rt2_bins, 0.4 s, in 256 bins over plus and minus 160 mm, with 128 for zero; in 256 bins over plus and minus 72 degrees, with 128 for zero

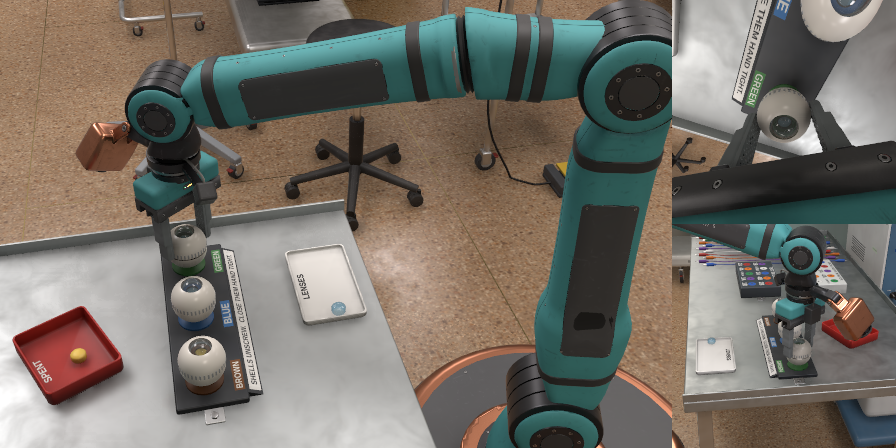R 485 -374 920, 0 0 -100, 97 25 0, 57. Camera 807 457 1655, -45 -64 -63, -82 57 1

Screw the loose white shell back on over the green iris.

0 128 128 128 127 128 47 142
